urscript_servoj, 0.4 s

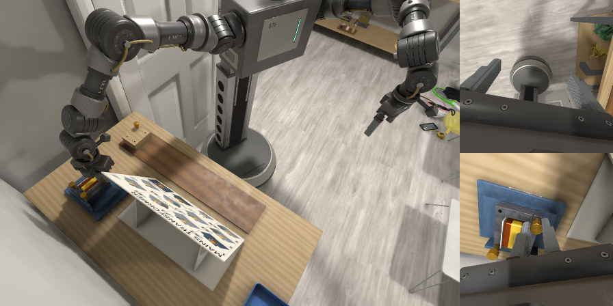R joints 154 62 122 80 -4 35 143, 208 -802 97, 0 0 -100, 65 76 0, 19. L joints 118 -2 -120 63 -75 39 152, 611 70 280, 0 0 -100, 0 -100 0, 110. Torso joints 744. Base. Camera 785 -710 901, -45 36 -82, 54 84 7
servoj([2.6920, 1.0804, 2.1268, 1.3985, -0.0644, 0.6080, 2.4907]) # right
rq_move(212) # right
servoj([2.0622, -0.0384, -2.1010, 1.0964, -1.3167, 0.6824, 2.6596]) # left
rq_move(0) # left
set_torso([0.744])
set_base([0.000, 0.000, 0.0000])

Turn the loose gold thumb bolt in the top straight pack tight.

servoj([2.6914, 1.0821, 2.1295, 1.3974, -0.0663, 0.6088, 2.4958]) # right
rq_move(184) # right
set_base([0.000, 0.000, 0.0005])
